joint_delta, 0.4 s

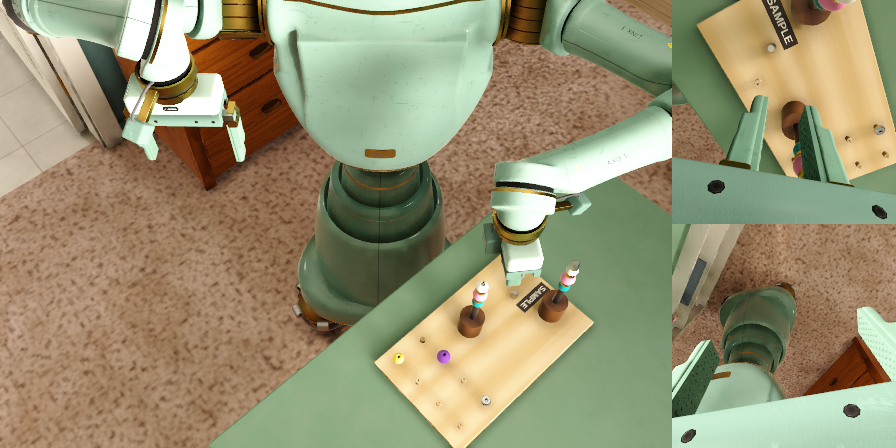R joints 141 50 -98 105 -107 135 -172, 407 -245 350, 0 0 -100, 0 -100 0, 110. L joints 114 43 -102 110 132 -109 16, 462 204 146, 0 10 -100, 100 10 1, 26. Torso joints 298. Camera 945 10 1020, -53 -7 -84, -6 100 -5

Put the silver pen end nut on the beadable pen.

L428544448533385590647500
